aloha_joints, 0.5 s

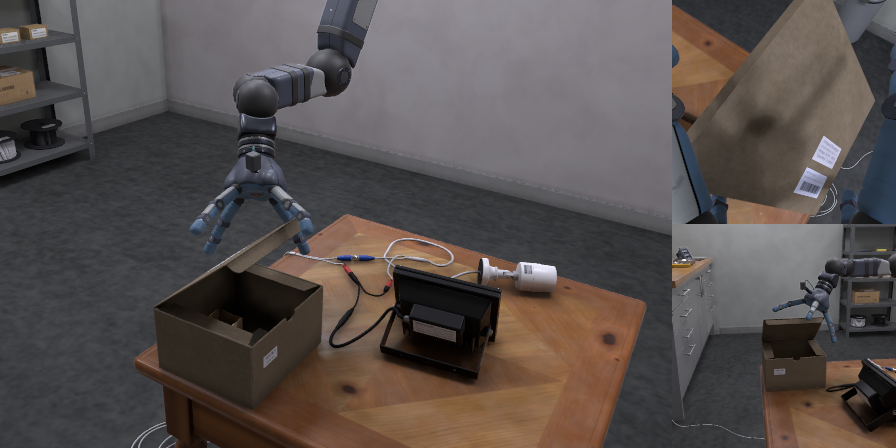R joints 11 17 81 -55 -56 146, 502 77 184, 51 36 -78, -5 -89 -45, 150, tips 0 -112 127, 115 0 129, 0 114 129, -114 0 129. Torso joints 528. Camera 1224 638 678, -78 -45 -44, -52 86 4
[0.200, 0.293, 1.417, -0.965, -0.978, 2.550, 1.00, 0.000, -0.112, 0.127, 0.115, 0.000, 0.129, 0.000, 0.114, 0.129, -0.114, 0.000, 0.129, 0.528]

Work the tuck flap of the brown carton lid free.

[-0.268, 0.122, 1.702, 0.053, -1.127, 1.423, 1.00, 0.000, -0.113, 0.126, 0.114, 0.000, 0.129, 0.000, 0.115, 0.129, -0.114, 0.000, 0.129, 0.528]
